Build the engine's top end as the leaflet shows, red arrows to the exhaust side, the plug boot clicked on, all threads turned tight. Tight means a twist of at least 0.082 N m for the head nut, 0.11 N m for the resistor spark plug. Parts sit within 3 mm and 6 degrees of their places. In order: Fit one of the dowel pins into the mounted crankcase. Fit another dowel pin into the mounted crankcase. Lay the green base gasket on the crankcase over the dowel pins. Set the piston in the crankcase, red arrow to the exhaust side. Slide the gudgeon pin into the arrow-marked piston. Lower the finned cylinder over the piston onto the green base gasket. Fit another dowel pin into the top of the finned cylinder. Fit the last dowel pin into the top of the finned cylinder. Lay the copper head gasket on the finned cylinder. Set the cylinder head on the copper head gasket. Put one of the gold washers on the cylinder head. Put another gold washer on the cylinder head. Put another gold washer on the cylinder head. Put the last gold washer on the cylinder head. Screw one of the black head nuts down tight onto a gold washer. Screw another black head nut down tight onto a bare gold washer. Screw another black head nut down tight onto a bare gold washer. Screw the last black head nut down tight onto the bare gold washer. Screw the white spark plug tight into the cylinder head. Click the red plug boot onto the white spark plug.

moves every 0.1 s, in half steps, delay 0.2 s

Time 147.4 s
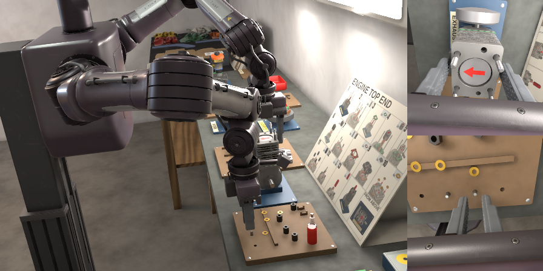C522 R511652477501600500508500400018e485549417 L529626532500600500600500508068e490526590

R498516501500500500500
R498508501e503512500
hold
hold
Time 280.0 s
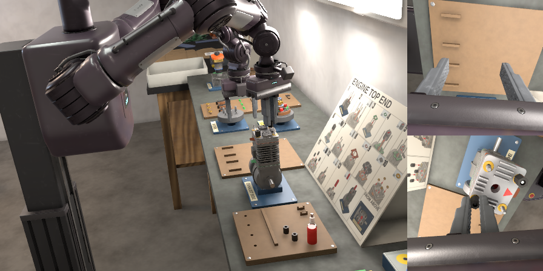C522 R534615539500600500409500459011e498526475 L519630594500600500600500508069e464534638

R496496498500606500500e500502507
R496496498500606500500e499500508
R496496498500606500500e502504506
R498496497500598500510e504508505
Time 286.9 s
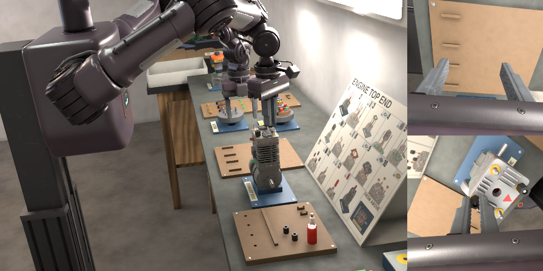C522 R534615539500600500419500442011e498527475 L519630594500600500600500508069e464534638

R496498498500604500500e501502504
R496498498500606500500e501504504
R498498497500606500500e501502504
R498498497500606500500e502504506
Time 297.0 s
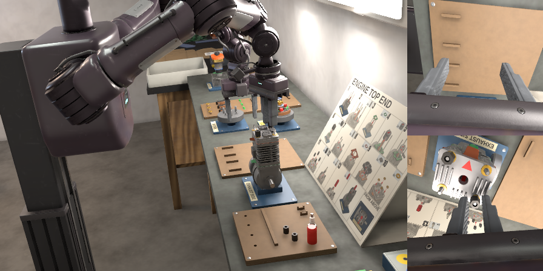C522 R534615539500600500451500587018e498526474 L519630594500600500600500508069e464534638

hold
hold
R498476494500496500500
R498456484500488500504e484472499
R499464456500462500500
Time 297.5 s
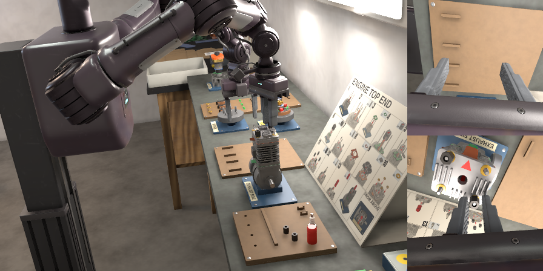C522 R534615539500600500451500587018e498527474 L519630594500600500600500508069e464534638

R497484424500434500500
R500500407500418500500
R502508403500412500500e480476440
R500516407500410500500
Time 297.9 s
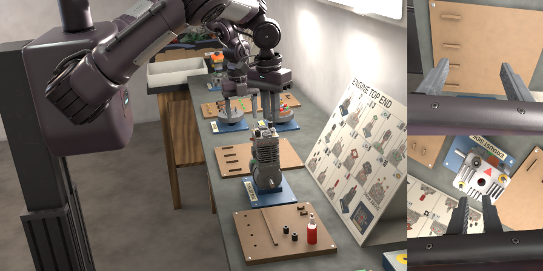C522 R534609530500600500428500570018e495520467 L519630595500600500600500508069e464534638

R499526413500410500500
R500538417500410500500e499518446
R501548422499408498500e512544436
R501556422499408498500e516560435
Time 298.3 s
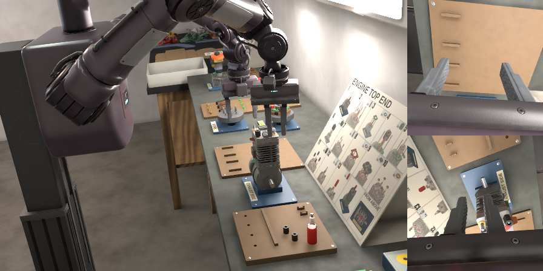C522 R534613510500600500400500509022e490516453 L519630594500600500600500508069e464534638

R502560423500410500500e510558440
R500560424500410500500e503552448
R499560426499410498500e500552450
R497558427499410498500e495554451
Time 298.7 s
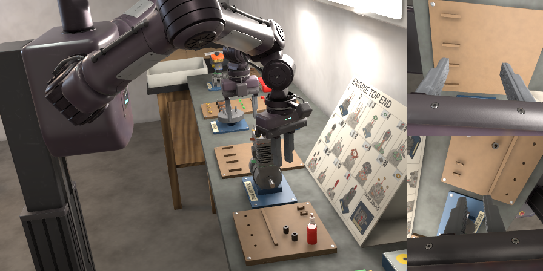C522 R535625493500600500418500443022e491527438 L519630594500600500600500508069e464534638

R498558428500410500500e493554455
R500558434500418500500e493552460
R500554444500432500500e494542472
R500548467500458500500e500532487
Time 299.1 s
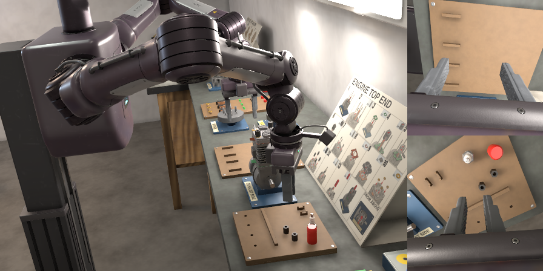C522 R535638477500600500473500404022e490538426 L519630594500600500600500508069e464534638

R499538488499482498500e506528498
R497520500499494498500
hold
hold
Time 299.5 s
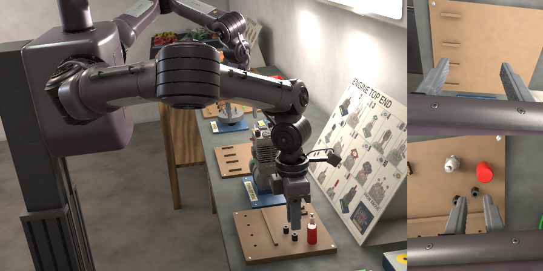C522 R535649469500600500507500400022e489546421 L519630594500600500600500508069e464534638

hold
hold
R499498498
R499508498
R499524498
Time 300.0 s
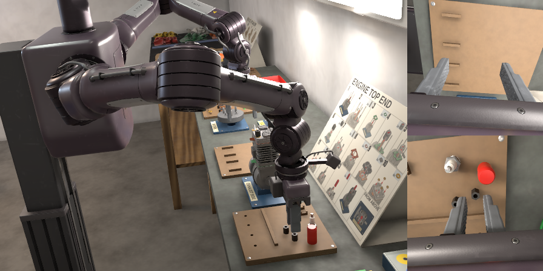C522 R535650469500600500507500400022e489547421 L519630594500600500600500508069e464534638

R499530498500498500500
R499522498
R497514500
hold
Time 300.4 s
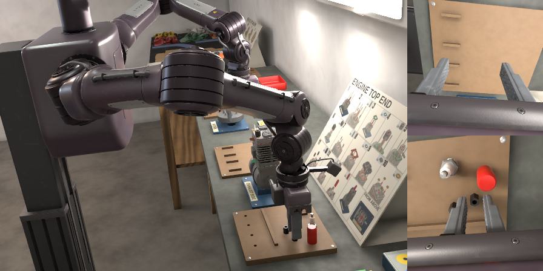C522 R536655468500600500508500400022e490549422 L519630594500600500600500508069e464534638

hold
R497498500502500499479
hold
hold
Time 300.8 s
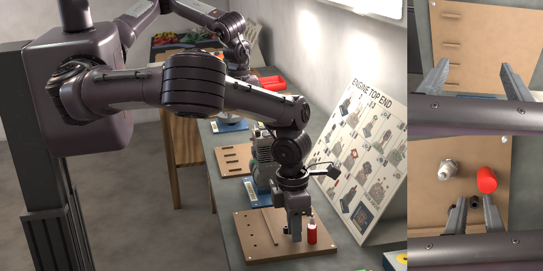C522 R536656468500600500508500400022e490550422 L519630594500600500600500508069e464534638

hold
hold
hold
hold
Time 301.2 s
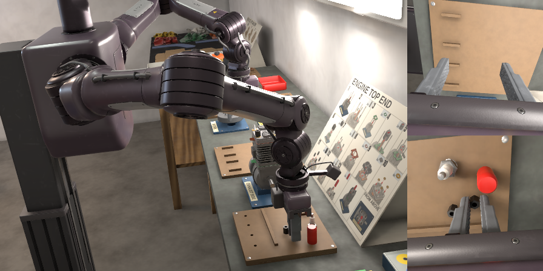C522 R536656468500600500508500400012e490550422 L519630594500600500600500508069e464534638

hold
hold
R498498501
hold
R498498501
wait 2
R498476504500496500500
R497452510500488500500
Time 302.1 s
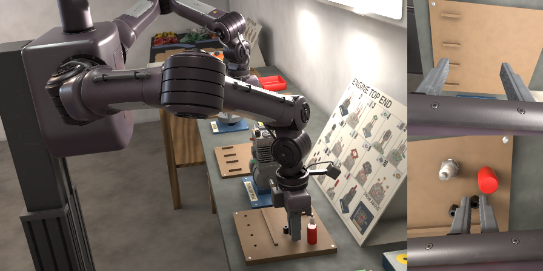C522 R536656469500600500508500400011e490550422 L519630594500600500600500508069e464534638

R497440532500460500500
R496438554498430501500
R496438568498414501500e522452551
R497438572500408500500
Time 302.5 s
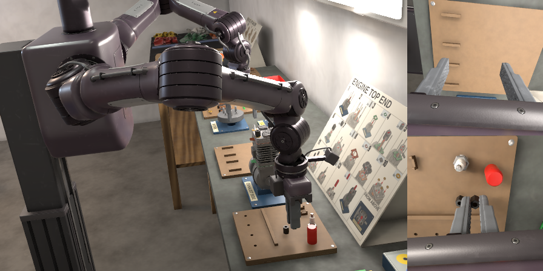C522 R536648472500600501523501403011e490546423 L519630594500600500600500508069e464534638

R497438572500408500500
R496438571500408500500
R496438571502406499500
R497438572500406500500e504452562
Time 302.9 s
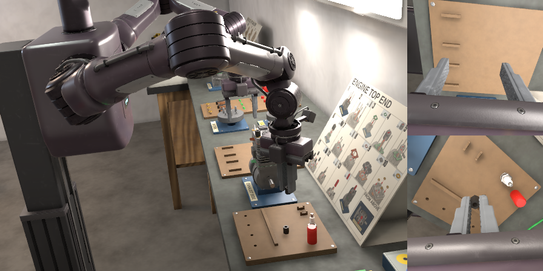C522 R535634488500600500579500439011e493535433 L519630594500600500600500508069e464534638

R497440572500408500500e501452570
R497442575500408500500
R497442575500406500500
R496444574501406502500
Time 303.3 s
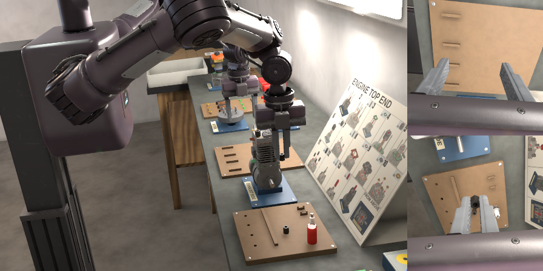C522 R535621504500600500600500506011e494524446 L519630594500600500600500508069e464534638

R496450571501410502500
R497458565500418500500
R497490542502446499500
R498520517502476499500
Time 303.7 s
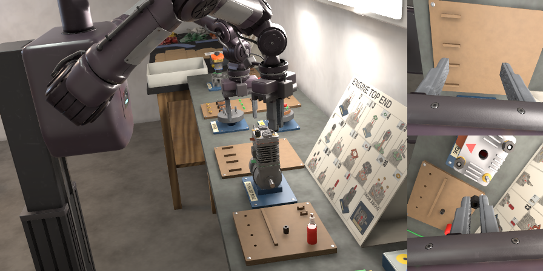C522 R535609521500600500571500570011e491516462 L519630594500600500600500508069e464534638

R498522501500492500500
hold
hold
hold
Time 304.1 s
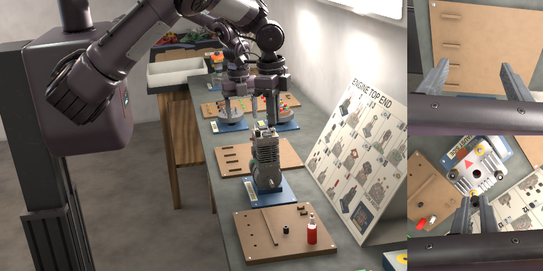C522 R535610527500600500551500586011e491515468 L519630594500600500600500508069e464534637

hold
hold
R498500494
hold
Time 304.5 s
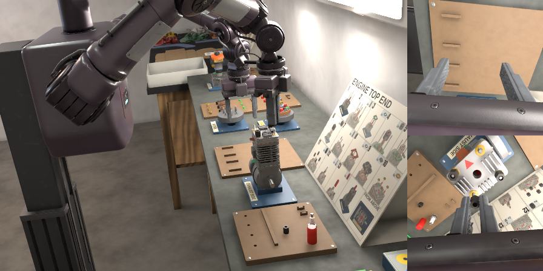C522 R535610527500600500551500586011e491516468 L519630594500600500600500508069e464534638

R498498494
R498498497
hold
hold
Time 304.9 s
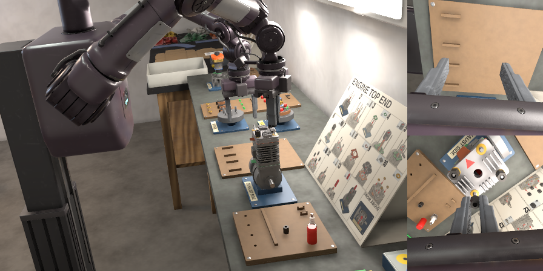C522 R535610527500600500551500586011e491515467 L519630594500600500600500508069e464534638

R498504497
R498510497
R498512497
R499510498502500499500
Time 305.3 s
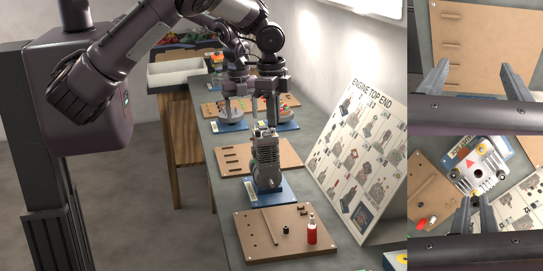C522 R535611527500600500551500586011e492516467 L519630594500600500600500508069e464534638

hold
hold
hold
hold
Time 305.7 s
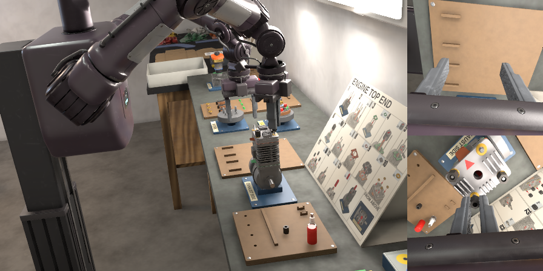C522 R535613527500600500551500586011e492517467 L519630594500600500600500508069e464534638

R498506497
R498512497500508500500
R499510498500544500500
R497502500500584500500
R497500500500602500500
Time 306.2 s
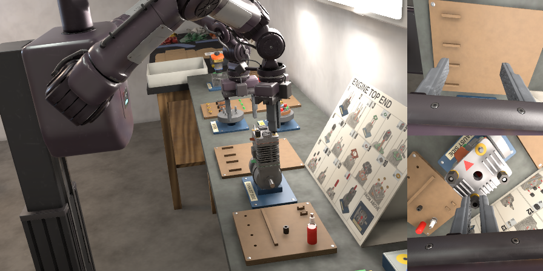C522 R535614527500600500557500582011e493518467 L519630594500600500600500508069e464534638

R497500500503606500500
R497500500502606499500
R499500498500606500500e513522498
R499498498503606500500e506508501
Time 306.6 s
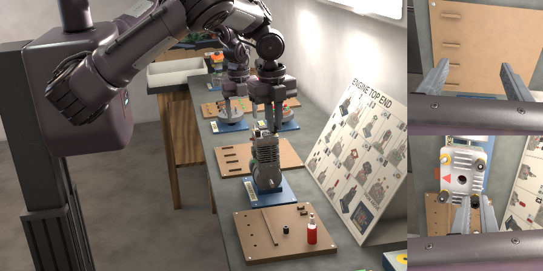C522 R535614527500600500598500520011e496523465 L519630594500600500600500508069e464534638

R499498498502606499500e501502502
R499498498500604500500e501502504
R499498498502604499500e504506502
R499498498502606499500e502504503
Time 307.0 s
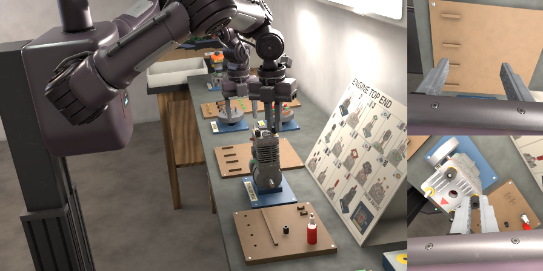C522 R535614527500600500582500443011e498525464 L519630594500600500600500508069e464534638

R499498498500606500500e499498506
R499498498500604500500e501502504
R499498498502604499500e501502502
R500498497502606499500e502504503
